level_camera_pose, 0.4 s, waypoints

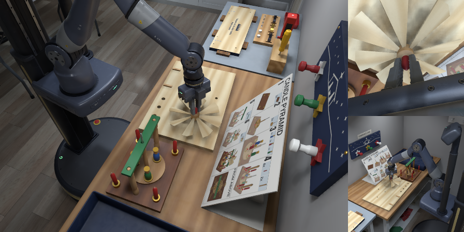R 80 691 606, 9 98 -15, 83 0 55, 15. Base. Camera 774, 0 77 64, 100 0 0
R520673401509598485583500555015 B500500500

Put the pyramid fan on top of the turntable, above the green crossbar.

R519659401509598485583501555008
